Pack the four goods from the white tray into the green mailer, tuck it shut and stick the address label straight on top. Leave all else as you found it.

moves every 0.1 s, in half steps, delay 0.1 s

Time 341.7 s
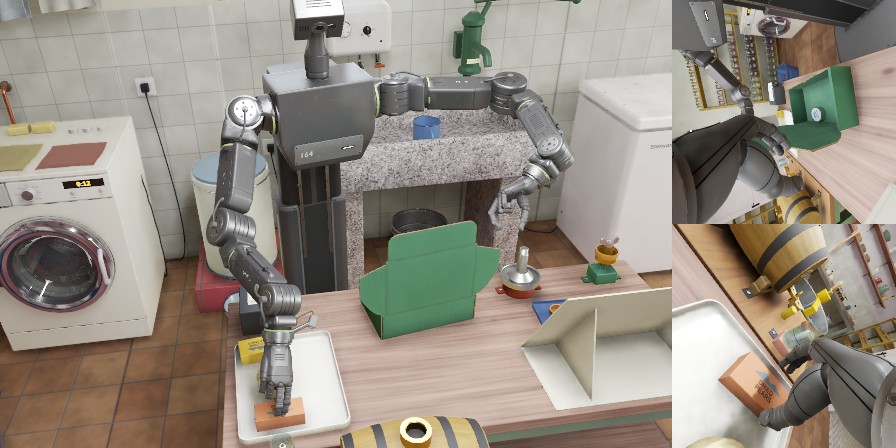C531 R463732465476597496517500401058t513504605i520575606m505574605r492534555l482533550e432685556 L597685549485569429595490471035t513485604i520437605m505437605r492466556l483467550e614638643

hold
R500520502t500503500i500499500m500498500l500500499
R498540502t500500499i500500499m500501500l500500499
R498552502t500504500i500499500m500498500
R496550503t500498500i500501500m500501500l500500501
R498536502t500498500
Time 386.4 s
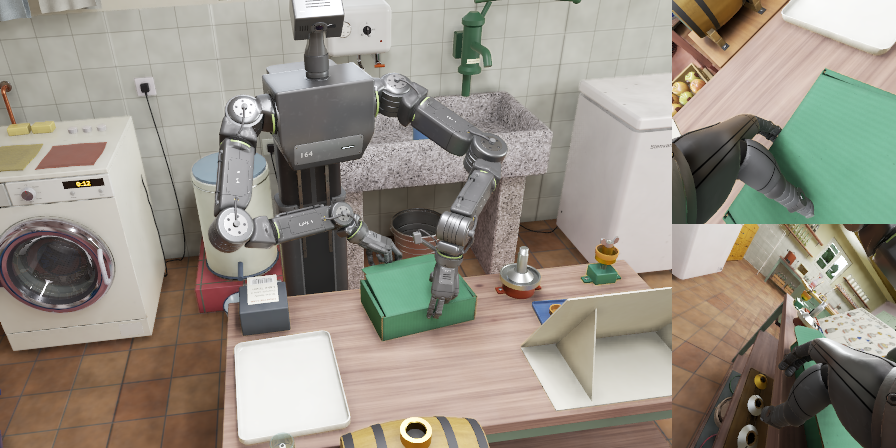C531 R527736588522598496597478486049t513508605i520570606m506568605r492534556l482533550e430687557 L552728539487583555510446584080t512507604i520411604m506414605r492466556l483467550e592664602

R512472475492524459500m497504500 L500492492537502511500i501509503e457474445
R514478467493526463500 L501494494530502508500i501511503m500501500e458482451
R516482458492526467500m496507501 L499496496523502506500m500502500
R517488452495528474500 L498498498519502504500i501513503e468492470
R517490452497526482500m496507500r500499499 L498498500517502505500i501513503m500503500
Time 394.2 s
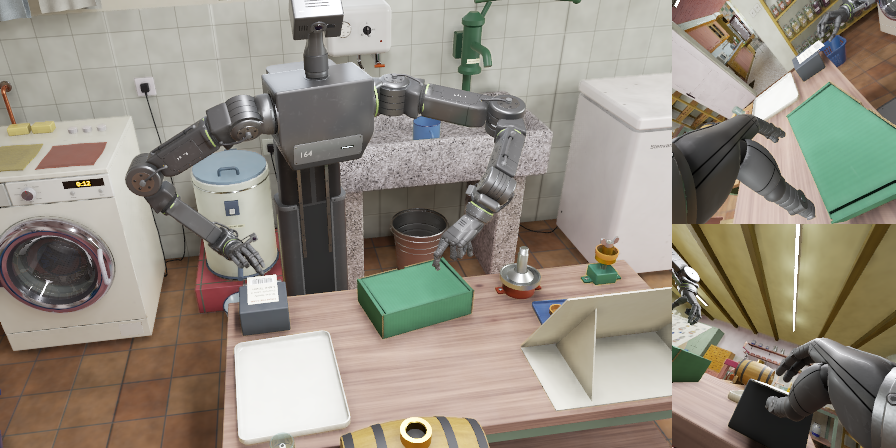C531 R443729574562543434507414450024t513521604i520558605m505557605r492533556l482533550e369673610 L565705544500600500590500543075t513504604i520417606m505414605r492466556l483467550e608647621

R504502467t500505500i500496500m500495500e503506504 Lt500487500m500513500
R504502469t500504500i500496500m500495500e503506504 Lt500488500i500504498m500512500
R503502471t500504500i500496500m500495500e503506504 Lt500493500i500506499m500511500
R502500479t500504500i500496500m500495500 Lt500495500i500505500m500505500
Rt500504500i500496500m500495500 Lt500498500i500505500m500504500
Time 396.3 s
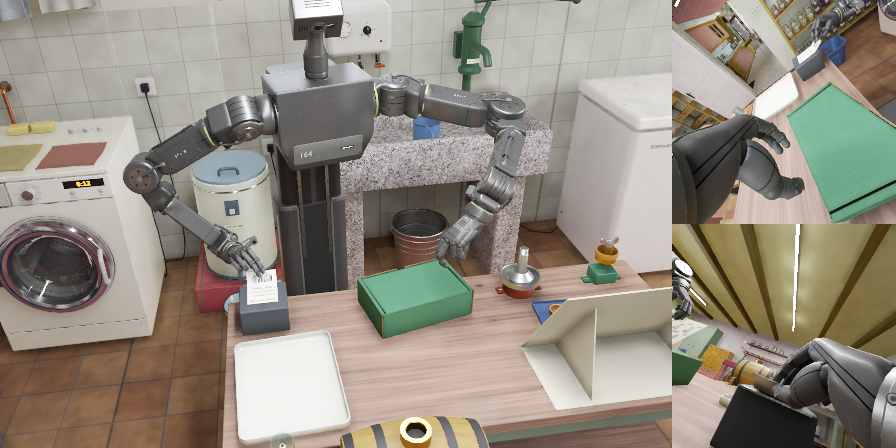C531 R445724567562543434507414450000t513535604i519544604m505545605r492533550l482533545e368670610 L565705544500600500590500543040t513487605i520434605m505434605r491466555l482467550e608647621

R546392497499498496500t500504498i499497499
R582418490501496494500t500505498i499496499r500501499l500501500
R611450485500496492500t500506498l500501499
R631476481502494489500
R641488479502494489500r499501499
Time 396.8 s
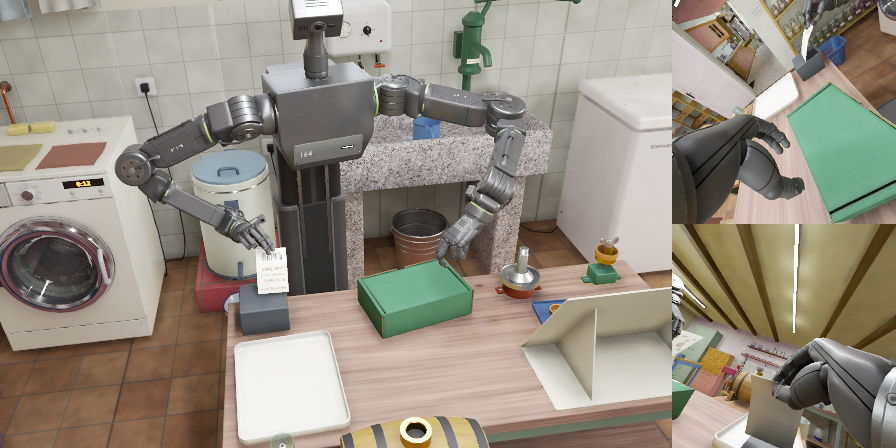C531 R455707566563542435506414449000t513534603i519544605m505544605r492535548l482535543e366665607 L565705544500600500590499543040t513487605i520434605m505434605r491466555l482467550e608647621

R644496478502492491500
R648498477502492491500
R648498477502492491500
R650498477502492489500
R648498477502492489500
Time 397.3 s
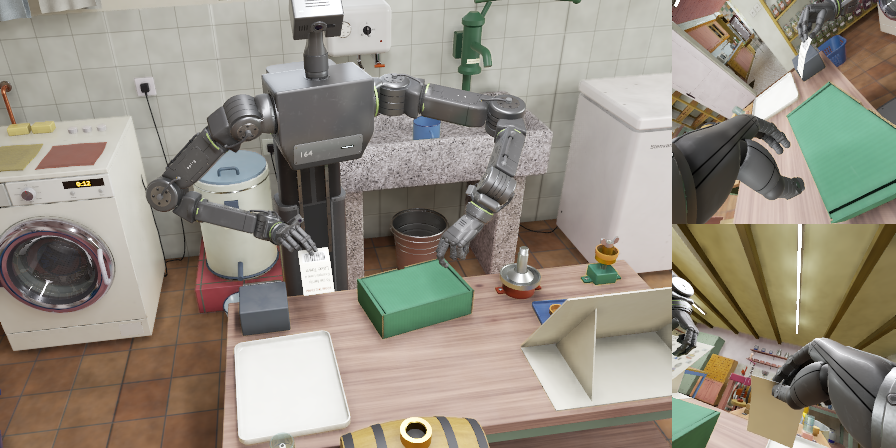C531 R483706561568539437502414449000t513534604i519544605m505544605r491536547l482535543e382691615 L565705544501600500590499543040t513487605i520434605m505434605r491466555l482467550e608647621

R649498479502492489500
R648498477502492491500
R649500479502492491500
R650504485503492493500
R648510496503494493500
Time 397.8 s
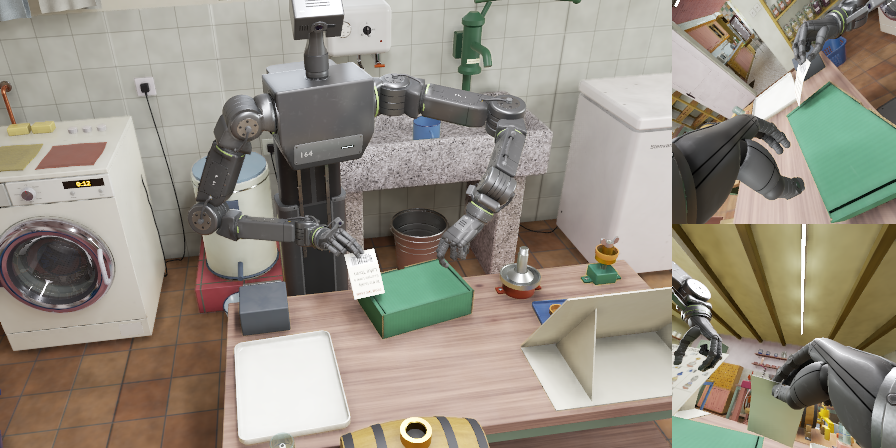C531 R511706556572535441498415448000t513534604i519544605m505544605r491536547l482535543e408709614 L565705544500600500590500543040t513487605i520434605m505434605r491466555l482467550e608647621

R641520512e632528479
R630532528 L496502501
R595542537504498501500 L485514499500498500500
R557550540509498502500 L475530497500494500500
R522552539513498506500i499495498m500498499r500501500 L460546495500492500500
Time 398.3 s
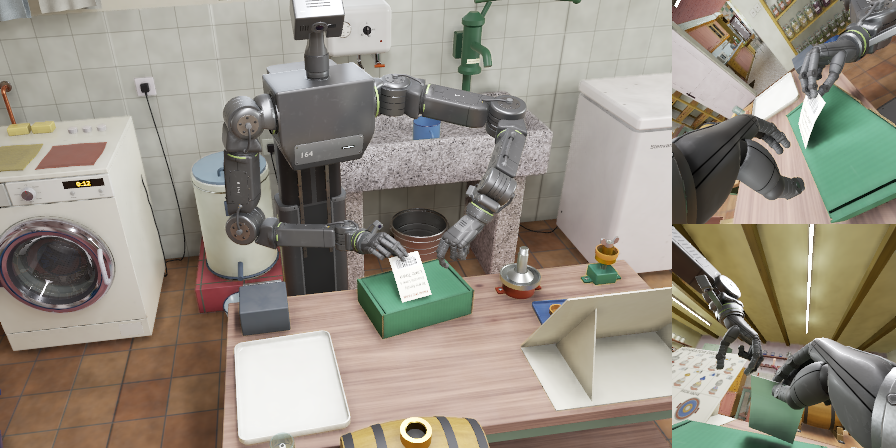C531 R539712558575534443497416446000t513534604i519544605m505544605r491536547l482535543e434715611 L564706544500600500590500544040t513487605i520434605m505434605r491466555l482467550e608648621

R501552535518498507500 L452556493500490500500
R494548530518498507500t499504499i500497499m500499500 L454554495500492500500
R492542524515500505500r500500501l500500501 L462546495500492500500
R493530516511500504500r500499501 L475530499e491510483
R496516509r500499501 Le497498493
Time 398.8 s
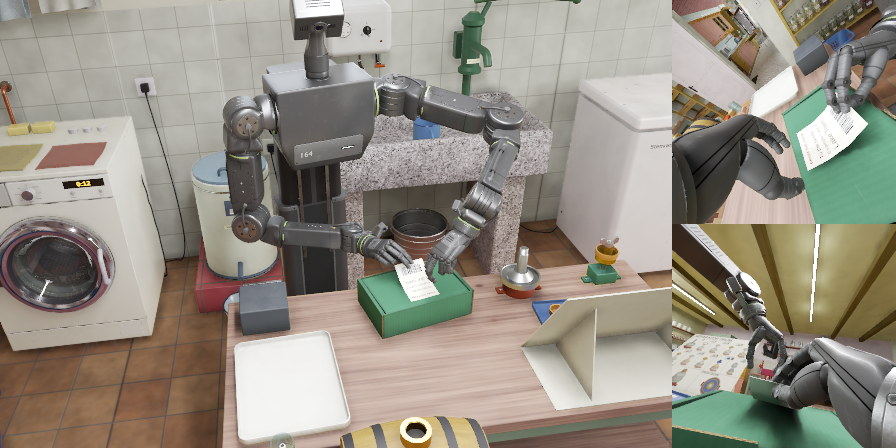C531 R540722564574543447500422438000t513534604i520543605m505545606r491536548l482535543e434716616 L557716543500600501587499549040t513487605i520434605m505434605r491466555l482467550e606652617

hold
L496500501
hold
hold
hold
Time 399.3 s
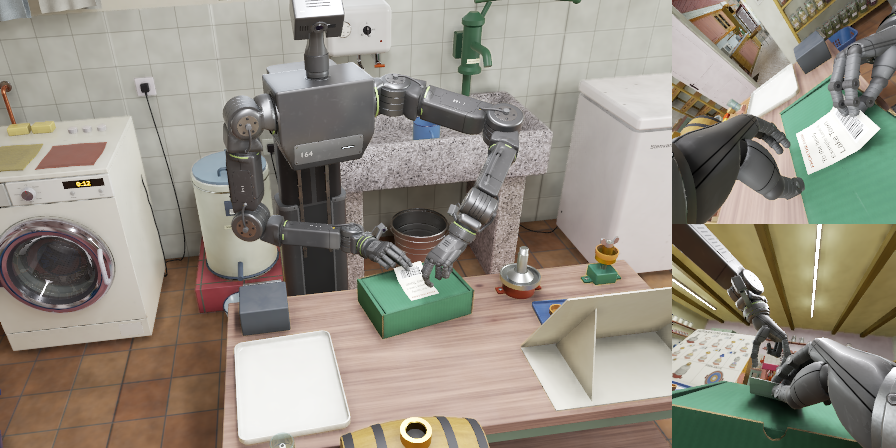C531 R540723565573544448501423436000t513534604i520543604m505545606r491535548l481535544e434716616 L556717543500600500587500550040t513487605i520434605m505434605r491466555l482467550e606651616

hold
L496498501
R496498501
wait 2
R496498501499496504500 L483508505
R496498501498492509500 L470520512
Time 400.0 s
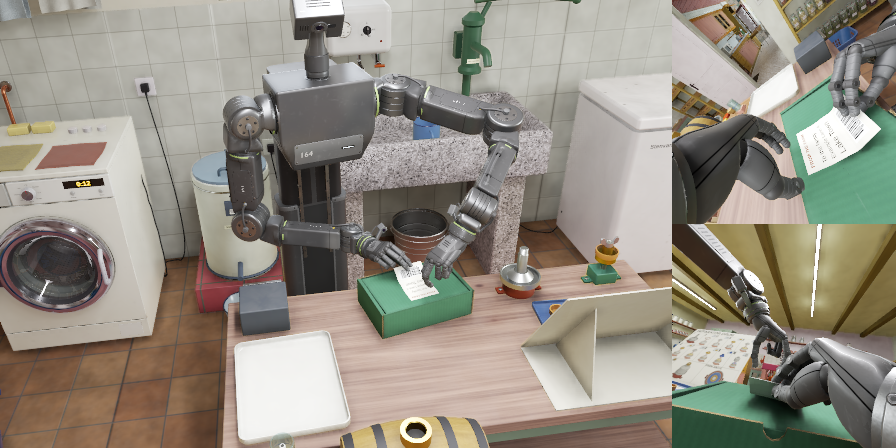C531 R540723565573544448501423436000t513534604i520543605m505545606r491535548l481535544e434716616 L556717543500600500587500550040t513487605i520434605m505434605r491466555l482467550e605651616

R496498501498492509500 L456534517
L452540517
L462542513
Rt500506498i499496498m500497498l501499501 L475536509
Rt500505499i499497499m500497499 L487532507
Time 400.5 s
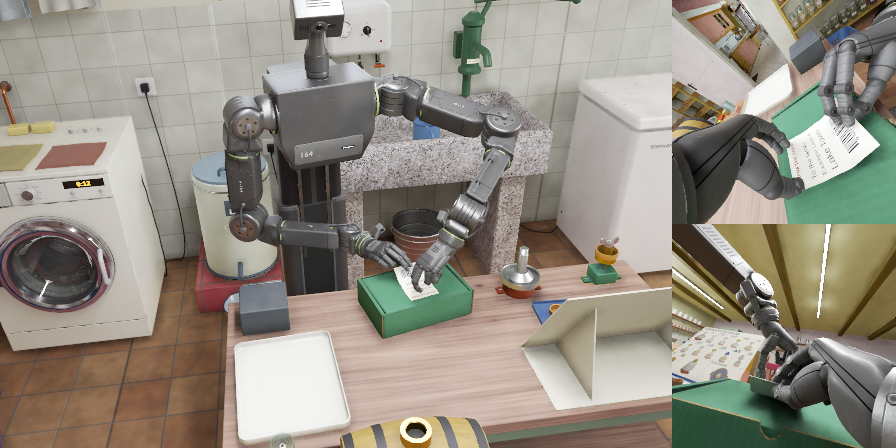C531 R540723565573547450507422437000t513534604i520543605m505545606r491535548l481535544e432715616 L549723545500600501587499550040t513487605i520434605m505434605r491466555l482467550e604654615

L493528503
hold
R498498500
L498510502
hold
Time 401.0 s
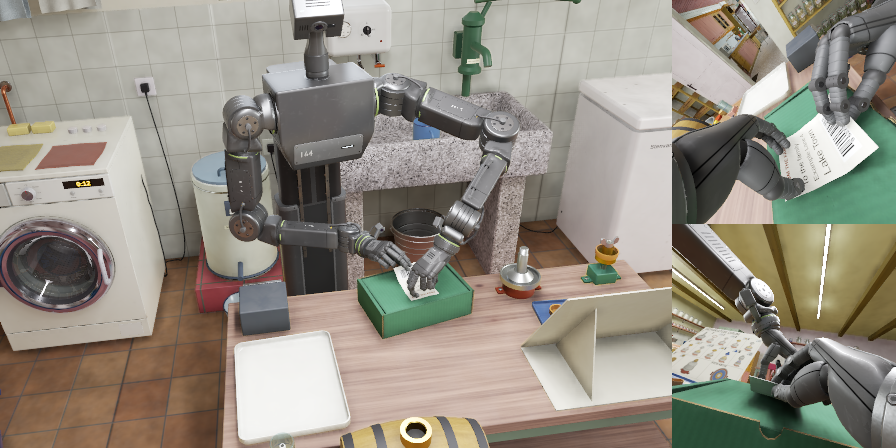C531 R539723565573547450507422437000t513534604i519543605m505545606r491535549l482534544e432715616 L548727545500600500587500550040t513487604i520434605m505435604r491466555l482467550e603656614

Lm500499501
hold
Rt500504499i499498499m500498499
R498498500t500501500i500499500m500499500 Lm500498502
R498496500t500499500i500501500m500501500
